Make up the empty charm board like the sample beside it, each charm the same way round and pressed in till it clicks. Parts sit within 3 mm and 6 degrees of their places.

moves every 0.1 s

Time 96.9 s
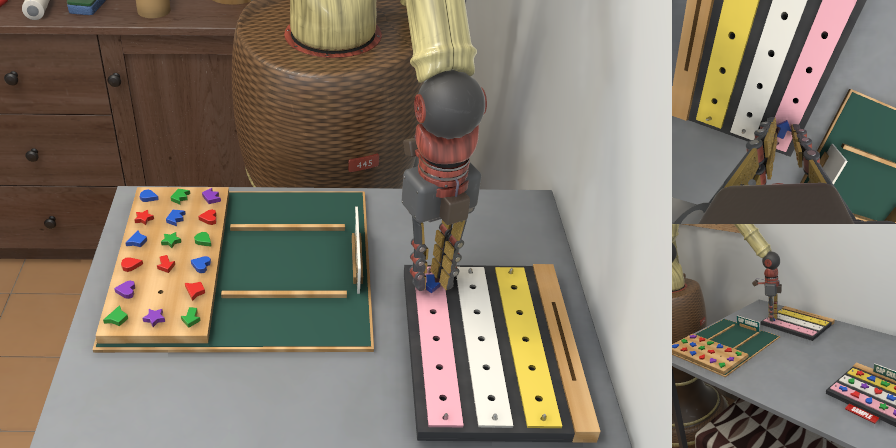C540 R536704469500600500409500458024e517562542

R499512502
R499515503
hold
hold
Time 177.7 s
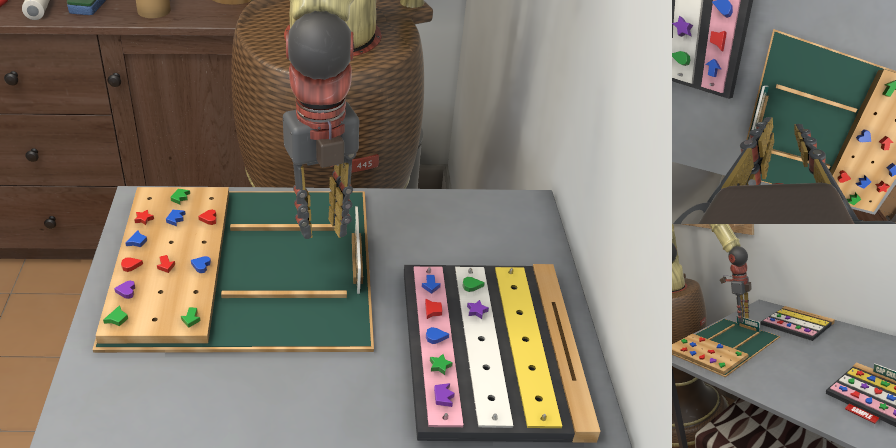C540 R494692485501600500406501467035e497549559

R450498526500506501500
R450498527500506501500
R451498527501507501500
R451499526501507501500
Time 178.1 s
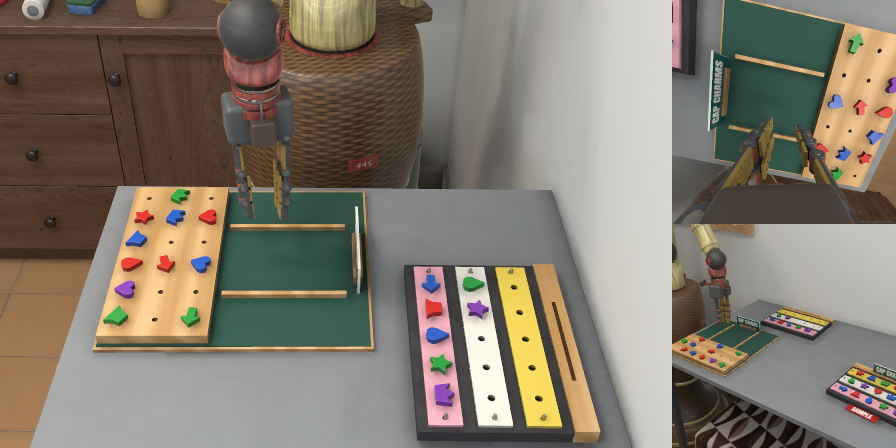C540 R473692496501600499403501476034e488547566

R451499526501507501500
R455503524500506501500
R463510520500506502500
R476517514500505502500
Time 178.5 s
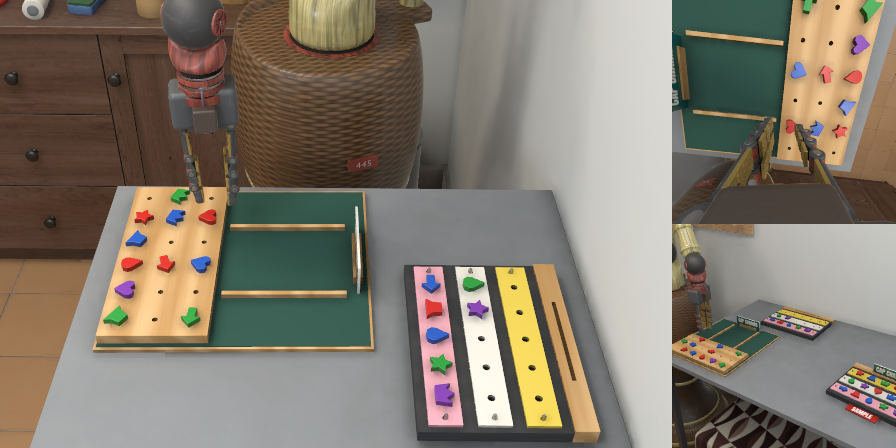C540 R455694505501600499401501486035e481547569

R489519507501503501500
R497514503
R500506501500500501500
hold
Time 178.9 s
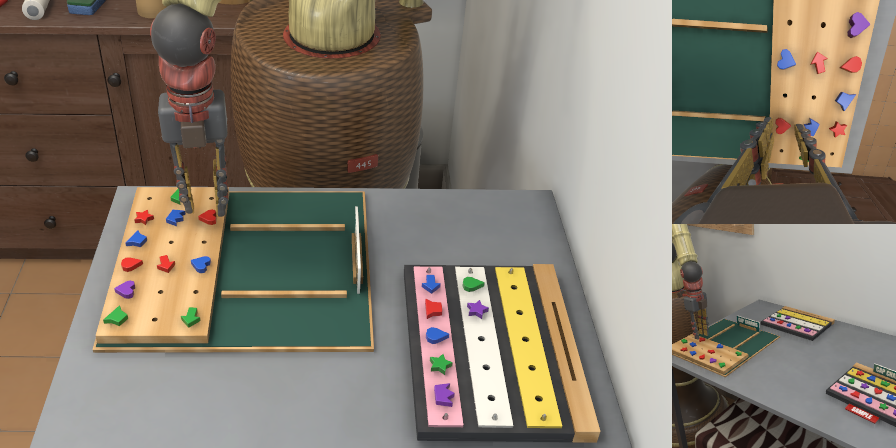C540 R451700506500600500401501488034e478550566

hold
hold
hold
R501499501
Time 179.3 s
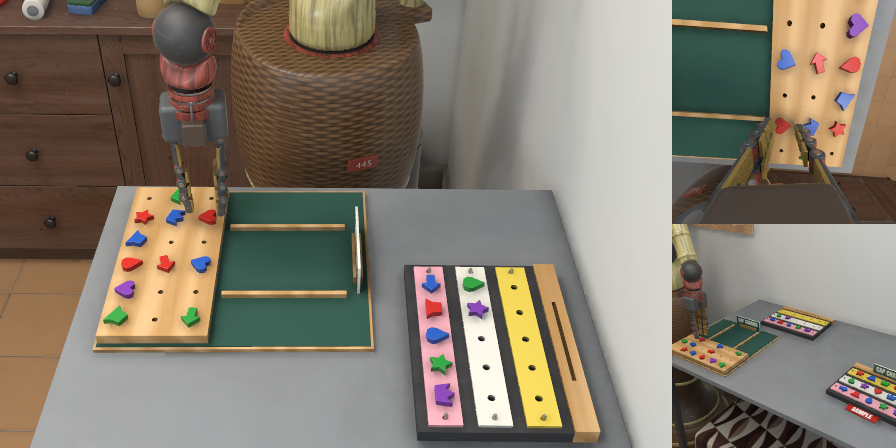C540 R451700507500600500401500488035e478550566

R502499501
hold
hold
hold
